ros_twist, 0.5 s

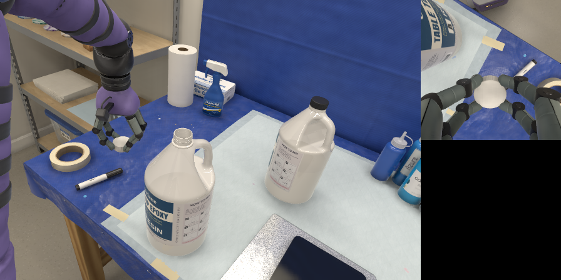R 480 -127 192, -1 0 -100, 25 97 0, 19, tips 20 -17 144, 18 17 144, -18 17 145, -18 -19 145. Camera -99 -203 634, 78 -19 -59, -16 -98 11

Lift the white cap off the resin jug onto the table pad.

twist: {linear: {x: -0.003, y: 0.003, z: -0.228}, angular: {x: 0.01, y: -0.01, z: -0.11}}
gripper: {position: 0.004}
thumb: {thumb_x: 0.000, thumb_y: 0.000, thumb_z: 0.000}
index: {index_x: 0.000, index_y: 0.002, index_z: 0.001}
middle: {middle_x: 0.000, middle_y: 0.000, middle_z: 0.000}
ring: {ring_x: 0.000, ring_y: 0.000, ring_z: 0.000}
